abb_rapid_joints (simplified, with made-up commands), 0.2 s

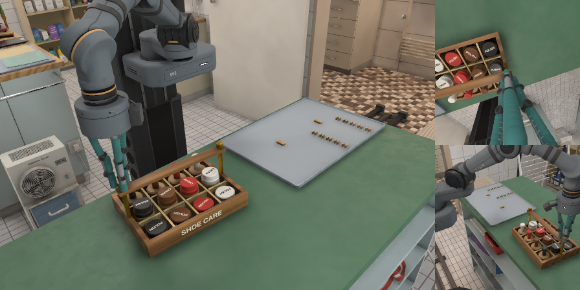R joints 9 44 50 66 -22 76 -97, 494 -400 145, -1 -1 -100, 38 -92 0, 17. Torso joints 822. Base. Camera 1102 -609 602, -66 53 -53, 65 76 -5
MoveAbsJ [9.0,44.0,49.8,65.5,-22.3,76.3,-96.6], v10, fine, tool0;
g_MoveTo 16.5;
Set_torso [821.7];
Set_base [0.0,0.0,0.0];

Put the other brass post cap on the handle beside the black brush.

MoveAbsJ [8.9,44.0,49.8,65.6,-22.3,76.2,-96.6], v10, fine, tool0;
g_MoveTo 31.5;
Set_base [0.0,0.2,0.0];
